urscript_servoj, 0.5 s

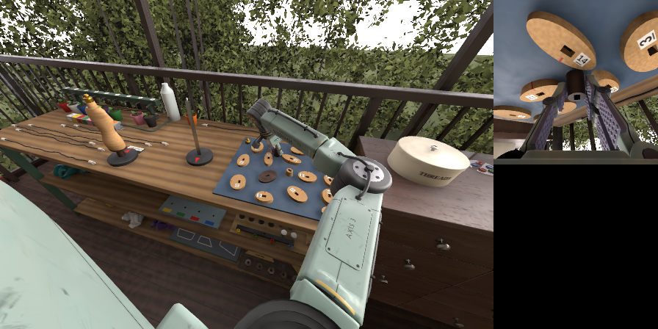R joints 10 95 -85 82 64 -95 99, 843 260 43, 48 -17 -86, 47 88 9, 28. Torso joints 568. Base. Camera 228 44 506, 64 40 -66, 53 -85 0
servoj([0.1798, 1.6561, -1.4910, 1.4382, 1.1126, -1.6650, 1.7280])
rq_move(195)
set_torso([0.568])
set_base([0.000, 0.000, 0.0000])

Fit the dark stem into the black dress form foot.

servoj([0.1690, 1.6877, -1.4513, 1.4332, 1.1356, -1.7046, 1.7091])
rq_move(207)
